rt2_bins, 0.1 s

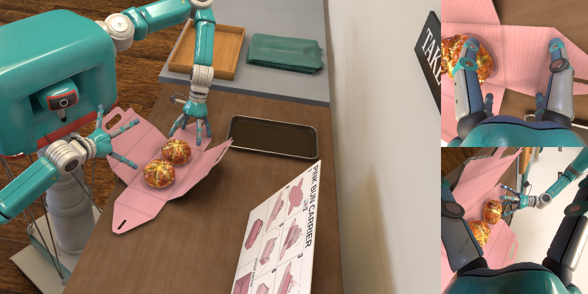R 281 75 150, -6 96 -26, 59 24 77, 126, tips 0 -105 99, 104 0 101, 0 104 100, -104 0 100. L 331 329 31, 11 -33 -94, -87 42 -25, 126, tips 0 73 124, 73 0 123, 0 -73 123, -72 0 124. Base. Camera 1077 -527 975, -44 61 -66, 77 63 8

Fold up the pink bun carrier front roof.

0 139 130 132 122 140 122 0 128 128 128 128 128 128 128 128 128 128 128 128 128 128 128 128 128 128 0 128 128 128 128 128 128 128 128 128 128 128 128 128 128 128
